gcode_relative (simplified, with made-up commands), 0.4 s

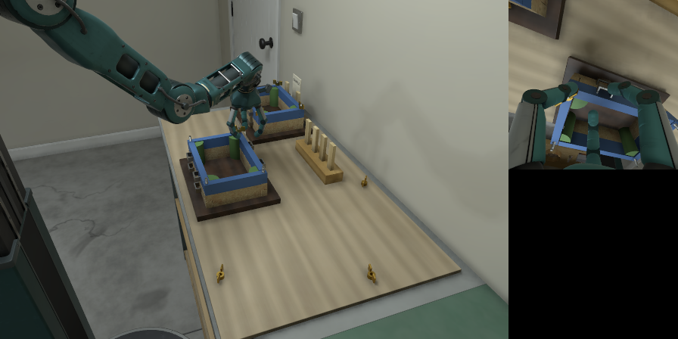R 515 319 136, 0 0 -100, -17 -98 0, 54, tips 0 -37 153, 30 17 153, -30 17 152. Base. Camera 201 -697 709, 26 78 -56, 95 -32 -2

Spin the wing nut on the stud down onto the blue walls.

G91 G1 X-28.3 Y-5.4 Z-0.8 A0.0 B0.0 C0.0 S51.2
M100 (thumb) 0.0 0.9 -0.5
